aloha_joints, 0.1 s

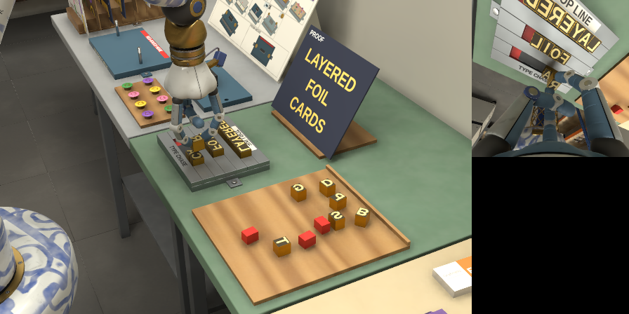R joints -13 33 -14 99 10 48 108, 537 23 64, 0 0 -100, -39 -92 0, 28, tips 0 28 103, 16 8 146, -17 8 147. Torso joints 539. Base. Camera -186 -734 689, 62 56 -54, 65 -76 -4
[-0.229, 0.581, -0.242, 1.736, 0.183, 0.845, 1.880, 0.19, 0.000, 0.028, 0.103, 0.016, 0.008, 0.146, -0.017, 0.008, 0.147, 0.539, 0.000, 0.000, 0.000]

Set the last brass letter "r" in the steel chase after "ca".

[-0.279, 0.612, -0.238, 1.700, 0.189, 0.851, 1.945, 0.09, 0.000, 0.028, 0.102, 0.005, 0.007, 0.142, -0.006, 0.007, 0.143, 0.539, 0.000, 0.000, 0.000]
